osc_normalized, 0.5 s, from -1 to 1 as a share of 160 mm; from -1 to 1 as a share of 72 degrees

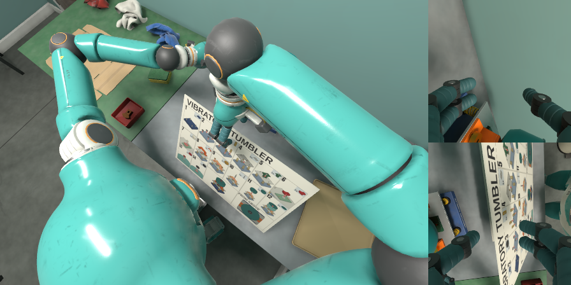R 364 21 302, -1 -1 -100, -99 -10 1, 50, tips 0 -34 146, 12 33 147, -12 33 147. L 587 300 168, 87 -15 -47, 46 -7 88, 59, tips 0 39 145, 12 -38 147, -12 -37 147. Base. Camera 239 -116 728, 14 31 -94, 75 -65 -10

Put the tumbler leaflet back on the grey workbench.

done
